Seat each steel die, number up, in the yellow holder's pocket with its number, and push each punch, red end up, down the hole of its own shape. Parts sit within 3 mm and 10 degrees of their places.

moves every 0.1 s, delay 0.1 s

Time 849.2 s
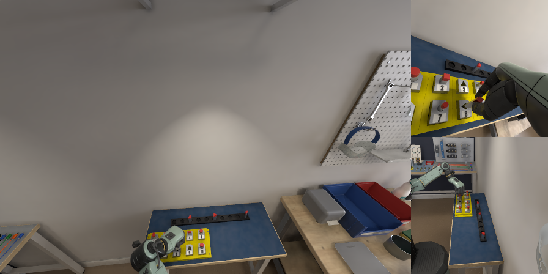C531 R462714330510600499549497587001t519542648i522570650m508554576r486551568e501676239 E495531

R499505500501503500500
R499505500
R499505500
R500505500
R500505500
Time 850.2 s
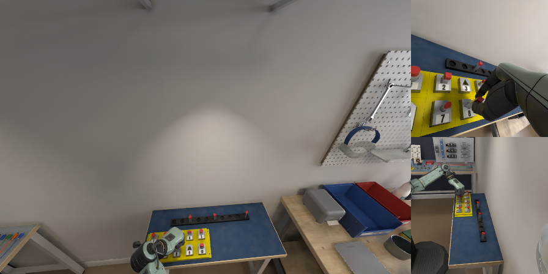C531 R461717330510600499551496586001t519542648i522570650m508554576r486551568e501676239 E495531

hold
hold
R500498500
R500496500
R501496500499501498500
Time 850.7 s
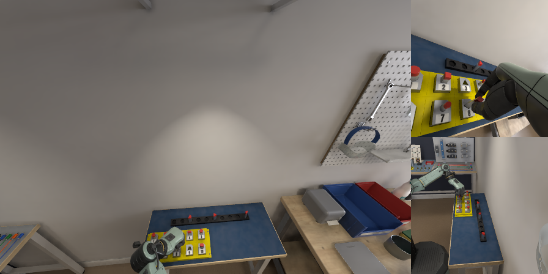C531 R461716330510600499551496586001t520542648i522570650m508554576r486551568e501676239 E495531

R501498500499501497500
R500499501499500498500
hold
hold
hold
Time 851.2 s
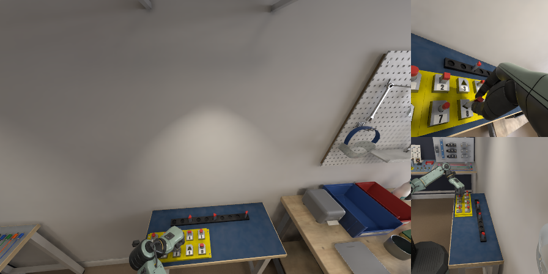C531 R462715330513599498552496585001t520542648i522570650m508554576r486551568e500676241 E495531

R500501499
R500502500
R500504500
R500505500
R500505500
R501505500
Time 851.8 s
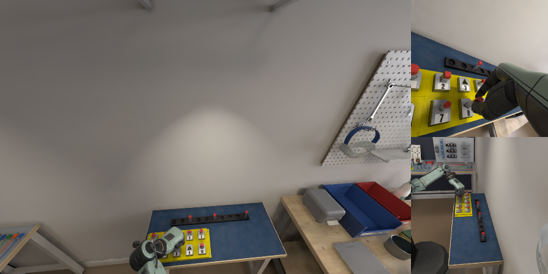C531 R462717330513599498552495585001t520542648i522570650m508554576r486551568e500676241 E495531

R500499500t501509497
hold
R500497500
hold
hold
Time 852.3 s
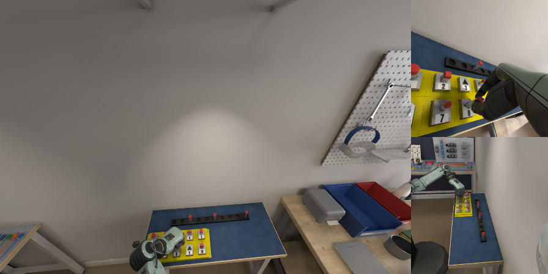C531 R462717330513599498552495585001t520542648i522570650m508554576r486551568e500676241 E495531

hold
R500498500
R500496500
R500497500500499498500
R500499501499498496500
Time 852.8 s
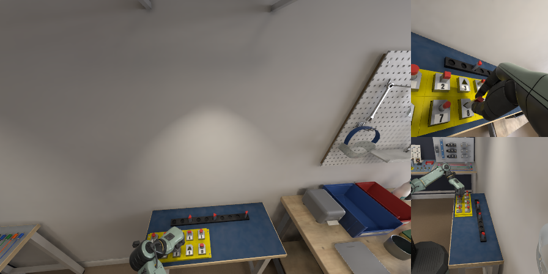C531 R462716330513599498552495586001t520542648i522570650m508554576r486551568e500676241 E495531

hold
hold
hold
hold
R501501500
R500502500
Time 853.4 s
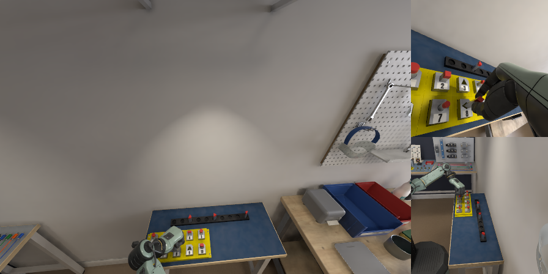C531 R462716330516599497550494586001t520542648i522570650m508554576r486551568e499676242 E495531

R500504500
R500505500
R500500500
hold
R500499500
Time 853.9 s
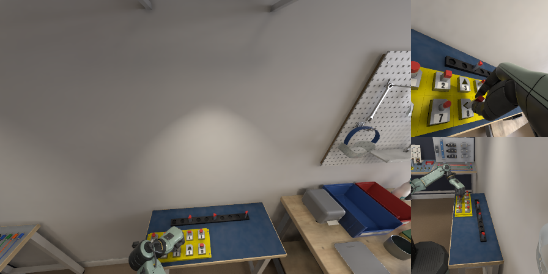C531 R462717330516599497550494586000t520543648i522570650m508554576r486551568e499676242 E495531

hold
hold
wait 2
R500498500
R500496499
R501497498504501502500
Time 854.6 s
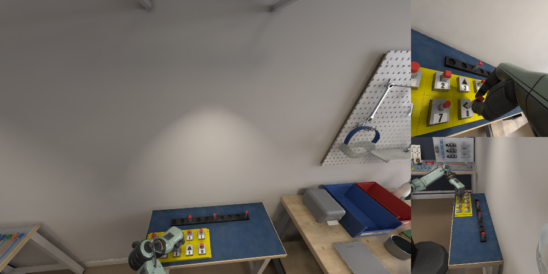C531 R462716330516599497550494586000t520543648i522570650m508554576r486551568e499676241 E495531

R501499497508501504500
R501500497506500503500
hold
hold
hold
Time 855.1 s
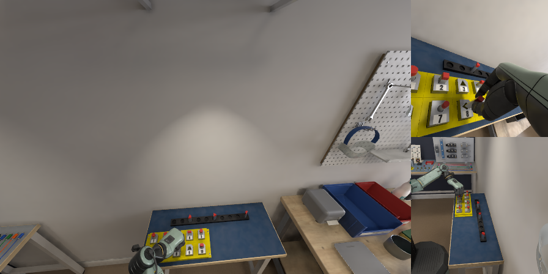C531 R462716330512599505551490585000t520543648i522570650m508554576r486551568e503676238 E495531

hold
hold
R500501500
R500503500
R500504500
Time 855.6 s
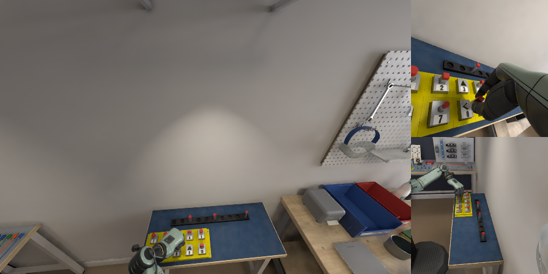C531 R462717330512599504551490585000t520543648i522570650m508554576r486551568e503676238 E495531

R500505500
R500505500
R501506500
R500499500
hold
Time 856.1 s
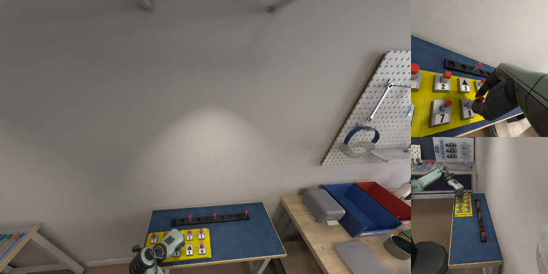C531 R462719330512599505551490585000t520543648i522570650m508554576r486551568e503676238 E495531

hold
hold
R501500500
hold
hold
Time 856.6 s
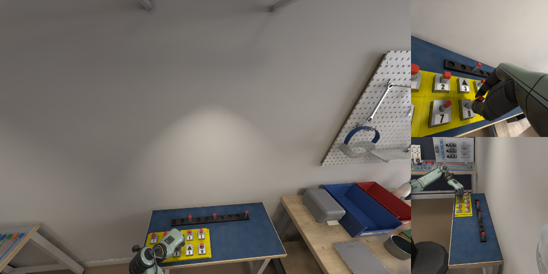C531 R462718330512599505551490585000t520543648i522570650m508554576r486551568e503676238 E495531

R500498500
R500496500
R500497500500501498500
R500499501499502497500
hold
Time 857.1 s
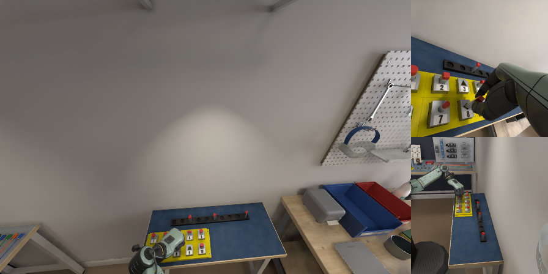C531 R462717330513599504551489585000t520543648i522570650m508554576r486551568e502676238 E495531

R500500500500501499500
R500499500500500499500
R500499500
hold
hold
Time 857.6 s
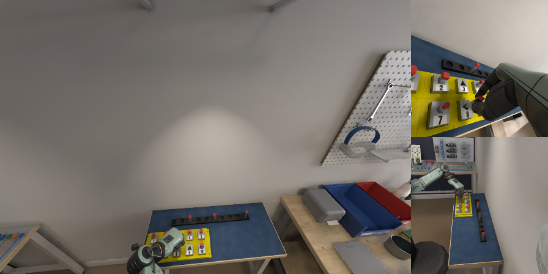C531 R462717330516599503552489585000t520543648i522570650m508554576r486551568e501676240 E495531

R500502500
R501503500
R501504500
R500505500
R500500500
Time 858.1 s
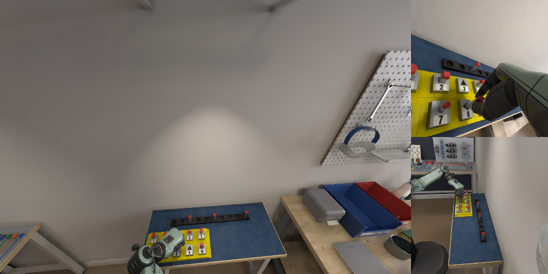C531 R462718330516599504552489585000t520543648i522570650m508554576r486551568e501676240 E495531

hold
hold
hold
hold
hold
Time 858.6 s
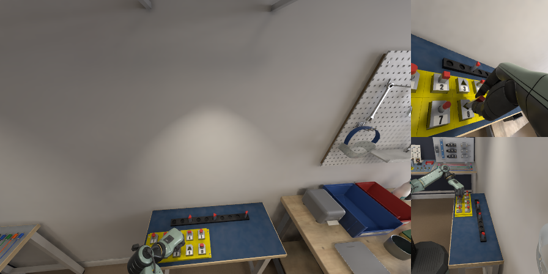C531 R462718330516599503552489585000t520543648i522570650m508554576r486551568e501676240 E495531

R500497500
R500496500
R498497500500499495500
R497499500501499491500
hold
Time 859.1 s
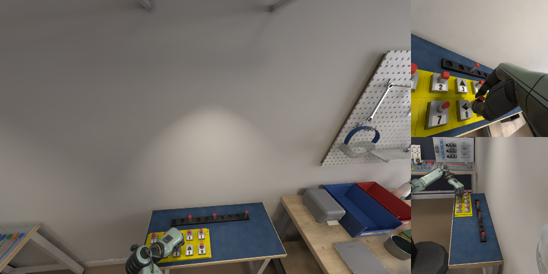C531 R462716330521598504551486585000t520543648i522570650m508554576r486551568e500676240 E495531

R499500500500500498500
hold
hold
hold
R500501500
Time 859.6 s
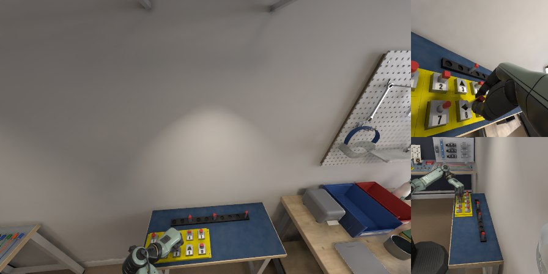C531 R462716330524597504550484585000t520543648i522570650m508554576r486551568e499676242 E495531

R500503500
R500505499
R500505499
R500505500
R500506500
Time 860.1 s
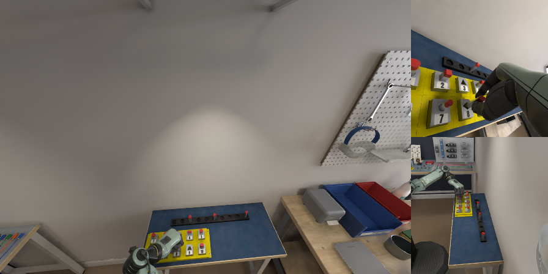C531 R462718330524597505550484585000t520543648i522570650m508554576r486551568e499676242 E495531

R500499500
hold
hold
hold
hold
